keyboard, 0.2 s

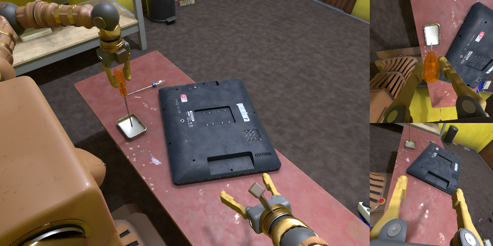R 140 627 355, -29 47 84, 92 -9 37, 100. L -210 577 718, 1 100 1, 71 -1 71, 31. Camera 846, -1 74 68, 100 1 0

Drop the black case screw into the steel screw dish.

L> f12 e8 x9
